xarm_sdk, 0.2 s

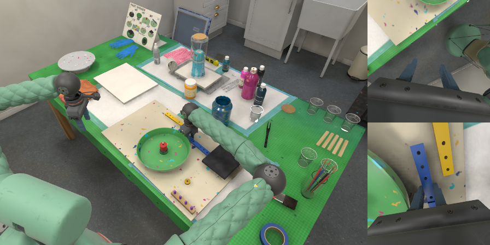R 820 -86 35, 0 0 -100, 91 -42 0, 23. L 498 281 317, 0 -1 -100, -92 -39 0, 57. Base. Camera 8 -400 1061, 64 28 -72, 40 -92 0
right.set_servo_cartesian([820.0, -86.1, 34.8, 179.8, -0.1, 65.3])
right.set_gripper_position(180)
left.set_servo_cartesian([497.7, 281.0, 316.6, 179.9, -0.3, -66.9])
left.set_gripper_position(442)
base.move(0.0, 0.0, 0.0)

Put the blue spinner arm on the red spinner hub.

right.set_servo_cartesian([820.8, -77.3, 53.8, 179.8, -0.2, 65.3])
right.set_gripper_position(93)
left.set_servo_cartesian([497.5, 280.8, 316.7, 180.0, -0.3, -66.9])
